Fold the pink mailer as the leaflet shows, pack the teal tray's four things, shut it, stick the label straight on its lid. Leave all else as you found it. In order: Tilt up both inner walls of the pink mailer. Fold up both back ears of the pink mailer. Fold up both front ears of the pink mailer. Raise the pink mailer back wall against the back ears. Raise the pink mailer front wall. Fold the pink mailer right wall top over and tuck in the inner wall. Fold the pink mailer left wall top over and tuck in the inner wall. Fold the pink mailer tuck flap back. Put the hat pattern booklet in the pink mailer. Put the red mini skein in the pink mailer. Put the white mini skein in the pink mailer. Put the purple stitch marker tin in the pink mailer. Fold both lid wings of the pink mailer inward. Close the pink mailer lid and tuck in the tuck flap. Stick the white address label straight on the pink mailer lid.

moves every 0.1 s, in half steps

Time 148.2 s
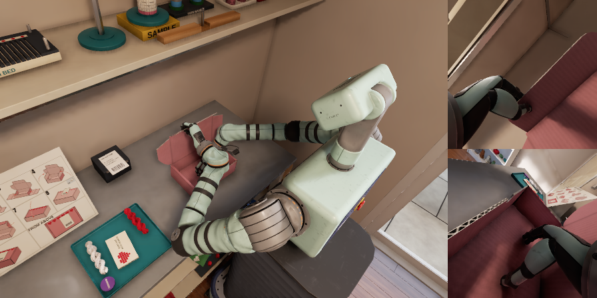C547 R508751449497600499421497439080t513493603i517589604m504584606e596692460 L483688446439547564533588466000t513467603i518458605m504458605e495702340

Rm501497502 L501528496533502532500e505508489
Rt500496499m501498502 L504530493529502528500e511510494
Rm500499502 L506532491524500524500e516512498
Rt500497499m500501501 L504534493523500522500t505467480i497526484m501513491e517510505
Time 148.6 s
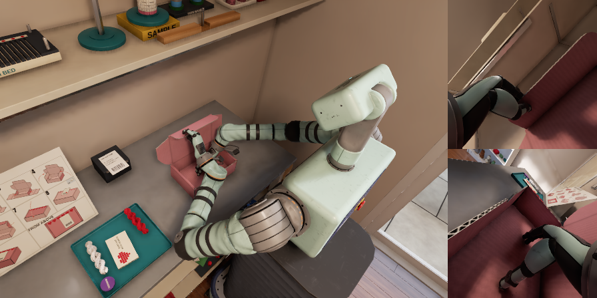C547 R508751449497600499421497439081t513490603i517589604m504584606e596692460 L484693445432515571511599489000t513466603i518458605m504457605e497704339

Rm500502501 L504538496520500519500e517510511
Rt500499500m500502501 L500540500517500517500
Rt500501500m500503501 L497534500511500511500
Rm500504501 L497518500
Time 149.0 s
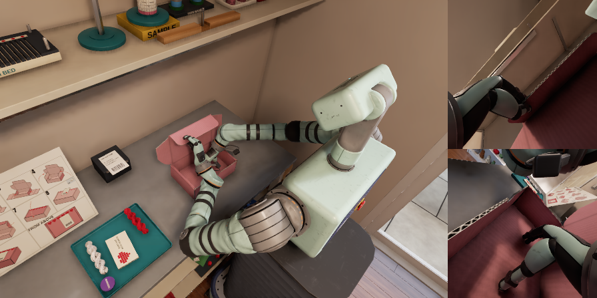C547 R508751449497600499421497439081t513488603i517589604m504585606e596692460 L485699444431500572499600500000t513467604i518458605m503458604e500706342

Rm500505501 Lm502512493
Rm500505501
Rm500506501
Rm500507500
hold
Rm500508500
Rm500508500
Rm500509499
Rm500510499
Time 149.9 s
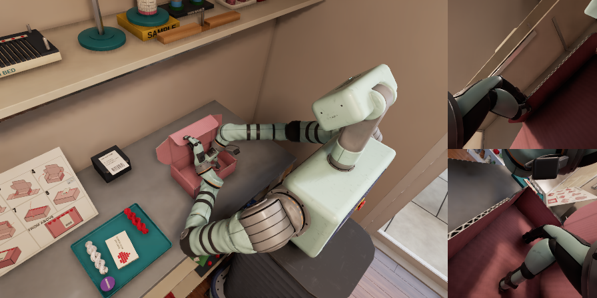C547 R509751450497600499421497439081t513489603i517589604m504587605e596692460 L485699444431499572499600500000t513468604i518458605m503458604e500706342

hold
Rm500509500
hold
hold
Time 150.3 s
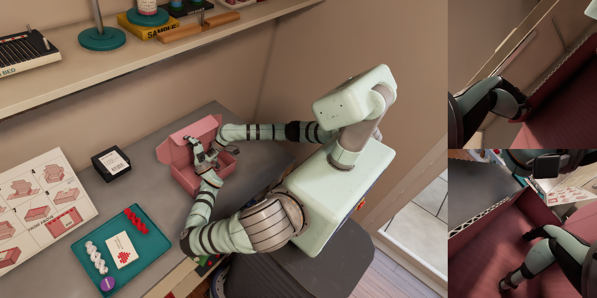C547 R509752449498600499421498439081t513489603i517589604m504595605e596692460 L485699444431499572499600500000t513468604i518458605m503458604e500706342

Rm500501501
Rm500498501
Rt501502500m499496501 Lt504469482i497523486m501511494
Rm499494501 Lt502485494i499511495m501505498
Rt501504500m500493501 Lt500501500i500499500m499500500
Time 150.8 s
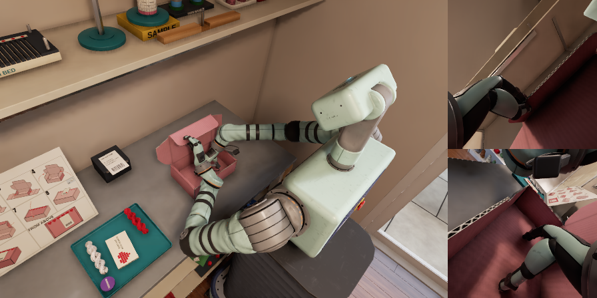C547 R509752449498600499421498439081t513489602i517589604m503597604e596692460 L485699444431499572499600500000t513468604i518458605m504458604e500706342

Rt501505501m500492502 Lm499499500
Rt501506501m500491502 Lt499501500i499498500m499498500
Rm500489503 Lt500502499i499499499m500498499
Ri501501500m500488503 Lt500504499i500497499m500497499
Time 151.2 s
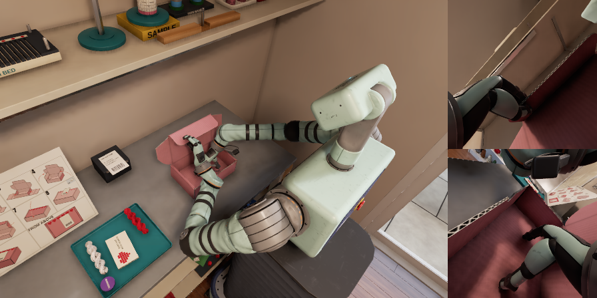C547 R508752449499600499421499439081t513489602i517589604m504596604e596692460 L485700444431500572500600500002t513469604i518455606m503455605e501706342

Rm500487503 Lt500509500i500488499m500489499
Rm500486503 Lt500514501i500482498m500483500
Rt500503501m500485503 Lt500517501i499476497m501477499
Ri500499500m500484503 Lt500515501i499477497m502477499
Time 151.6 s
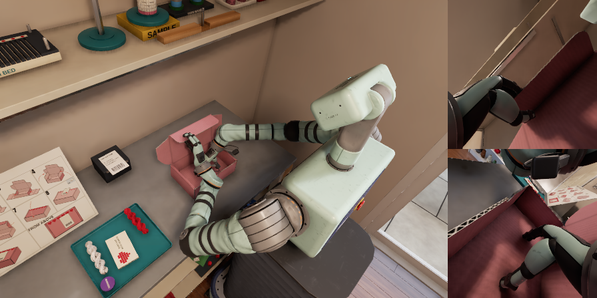C547 R508752449499600499421499439081t513491602i518590604m504595604e596692460 L485700444431500572500600500033t513482604i518437604m503437605e501706342

Rm500483503 Lt500509500i499482497m502483498
Rm500483503 Li500495500m500496500
Rm500482503 Li500502502m499505501
Rm500481502 Li501506503m499508502
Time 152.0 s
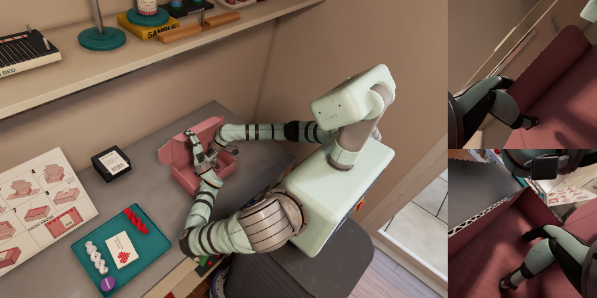C547 R508752449498600499421498439081t513490603i518589604m503593604e596692460 L485700444431500572500600500056t513491604i517421602m504423603e501706342

Li501507502
Rm500484502 Li501507502
R513492496m500485502 L514490486i500506501
R524464487 L533480466i500505501
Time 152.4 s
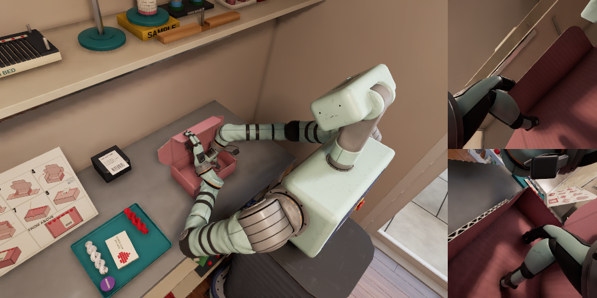C547 R508751449498600499421498439081t513492603i518589604m503586605e597692461 L485700444431500572500600500050t513491604i518428605m503430605e501706340

R536434480t500499500m500493501 L532476450491502492500i500504501
R552416478t499497500m500509500 L516482440477504481500
R554416488500514500500t499496500m500513499 L503488436468504475500i500501500
R548422502500534500500m500513498 L496492438464504474500i500500499e476480427
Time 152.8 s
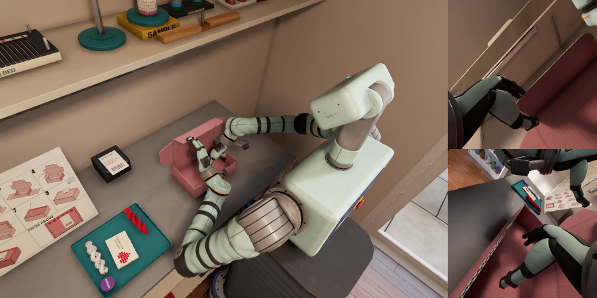C547 R518735445499600501418500442081t513490603i518589604m503583607e608687469 L490697431434520572513598484047t513491604i518432606m503430605e498706325

R547434518499544499500t500499500 L492502442464504474500i499499499e475476434
R553446529499546499500 L486512448464504474500e478474440
R560464539499546499500 L482520452464504471500i500499500e479472447
R564482546500546500500 L481522456464504471500e477466452
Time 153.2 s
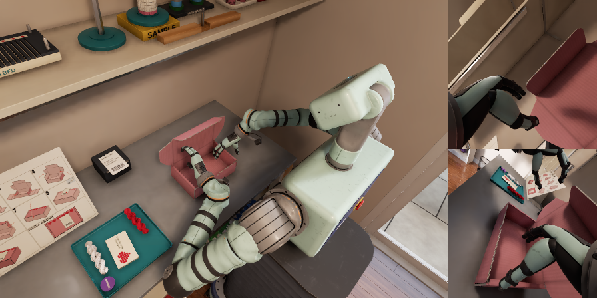C547 R529724451500600500404500474081t513489603i518589604m503590605e623682475 L487700419444553564531585457048t513491604i517431605m503430605e493700311

R566492550500546500500 L481526456464504474500e472462459
R566494550500546500500 L478526457464504474500e470456465
R566494550500546500500 L477528458464504471500e467450471
R566494550499546499500 L477530458464504471500e463444475
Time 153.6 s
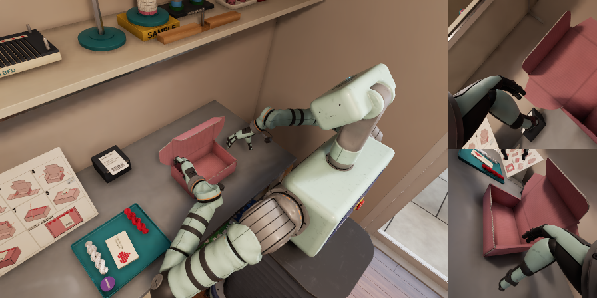C547 R544723462499600500400499509081t513489603i518589604m503590605e640681474 L482707409460578548545562436048t513491604i518431605m503430605e486690302

R564496548499546499500 L477530458464504471500e463440481
R564496548501546499500 L477530458463504472500e464436485
R566494550501546499500 L478528459463504472500e466432489
R564494548500546500500 L477530458461504471500
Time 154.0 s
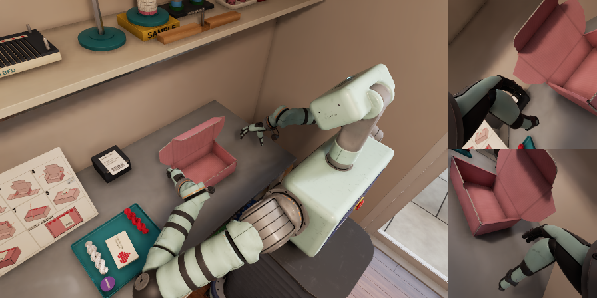C547 R558722473500600500410500543081t513489603i518589604m503590605e653677472 L478715400480595525552532421048t513491604i518431605m503430605e478677298

R546494533500532500500 L477532458461504471500
R519496512501514499500 L478532459464502471500
L483520472476502479500
R499498499 L493506487
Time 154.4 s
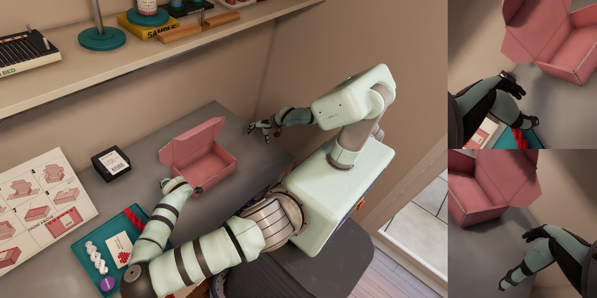C547 R564722478500600500417500556081t513489603i518589604m503590605e657676471 L474722391499600501553502415048t513491604i518431605m503430605e474665298

L501498496497500497500
hold
hold
hold
